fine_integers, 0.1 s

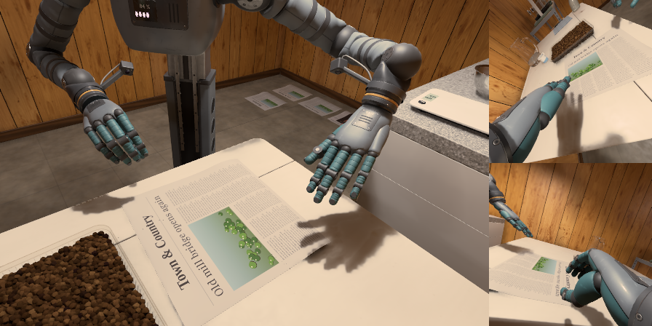R 311 9 846, 26 63 -73, 72 38 58, 32, tips 15 24 124, 21 70 126, 4 70 125, -12 71 122, -28 73 109. L 306 397 843, 2 2 -100, -83 56 0, 28, tips 55 -104 75, 26 -140 101, 5 -154 102, -17 -145 97, -40 -124 85. Camera 771 253 1192, -80 -6 -60, -12 99 6
31071,930,84597,-13074,-25589,-11239,3153,1504,2357,12445,2094,6998,12560,407,7023,12537,-1243,7076,12173,-2763,7312,10903,30643,39722,84336,-14679,27530,124,2836,5530,-10363,7477,2633,-14042,10082,474,-15356,10174,-1750,-14509,9729,-3953,-12356,8478

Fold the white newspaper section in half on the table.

26436,1485,82218,-11722,-25494,-12428,3125,1504,2410,12398,2095,6906,12512,405,7048,12540,-1246,7070,12177,-2749,7324,10907,30904,40192,81986,-13438,28092,172,2849,5533,-10364,7470,2633,-14302,9734,482,-15353,10179,-1740,-14431,9774,-3967,-12455,8403
